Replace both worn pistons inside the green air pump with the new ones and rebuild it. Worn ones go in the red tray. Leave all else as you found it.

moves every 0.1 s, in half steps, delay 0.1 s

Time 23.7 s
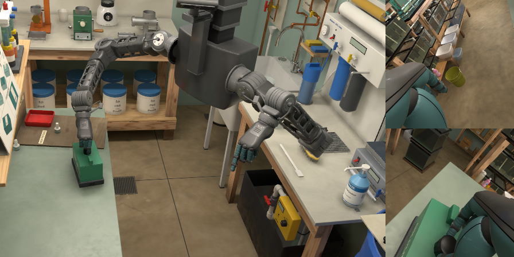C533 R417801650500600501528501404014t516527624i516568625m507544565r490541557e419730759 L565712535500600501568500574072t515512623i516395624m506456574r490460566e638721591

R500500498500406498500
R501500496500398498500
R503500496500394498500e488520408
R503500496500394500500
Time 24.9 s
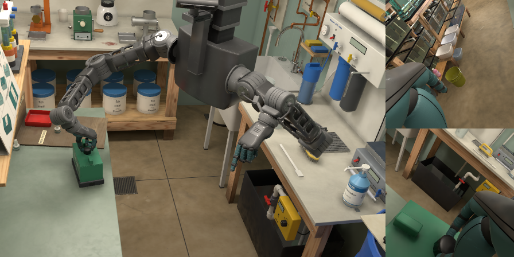C533 R416801650500600499592500539015t517526624i516568625m507545563r490543556e416736722 L565712535500600501568500574072t515512623i516395624m506456574r490460566e638721591

R504500499502502500500t500502500i500498500r500499501
R504500499502516500500t500498500i500501500
R504500499502552500500t500497500i500502500e497498536
R502502500502586500500
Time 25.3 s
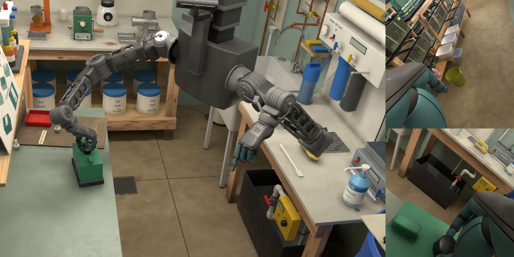C533 R417801650500600499595500530018t517524625i516569625m507545563r490542556e416737722 L565711535500600500568500574072t515512623i516395624m506456574r490460566e638721591

R500502502500602500500i500501500
R502500502500606500500i500499500
R502498500500606500500e507482595
R500500500500604500500t499499500i499500500m500499505r500499504
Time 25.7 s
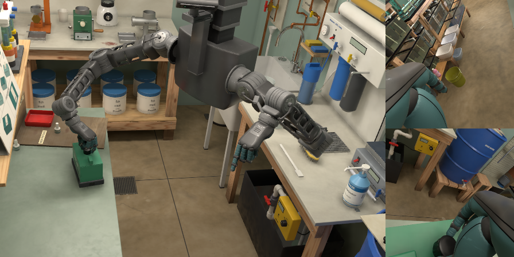C533 R417801650500600500590500457019t517523624i516570625m507545563r490542557e416736739 L565711535500600501568500574072t515512623i516395624m506456574r490460566e638721591

R500500500500598500500
R502500500498594502500i500501500
R500500500498586502500m500500501
R502500500500576500500i500501500m500500502r500499502
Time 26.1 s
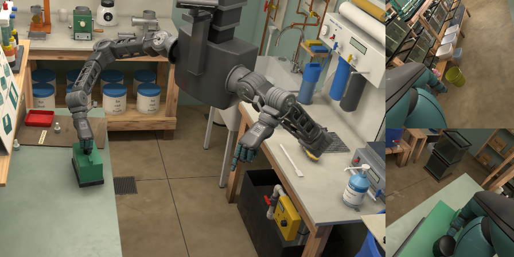C533 R417801650500600500540501408020t516522624i515570625m507544568r490541560e418730755 L565711535500600501568500574072t515512623i516395624m506456574r490460566e638721591

R504500499500572500500m500500504r500499503e517508528
R504500499498574500500r500499503e529536526
R504502499498576500500t499499500i500501500m500500504r500500503e539560518
R499500496500582502500e550584506
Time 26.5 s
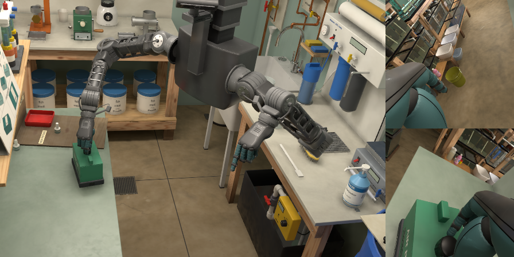C533 R417801650500600501493501400020t516522624i515571625m507544571r490540563e421732762 L565711535500600501568500574072t515512623i516395624m506456574r490460566e638721591

R496498497500594502500r500500502
R498500502500602502500m500500501e554594468
R496498501502606502500
R500500500502606500500
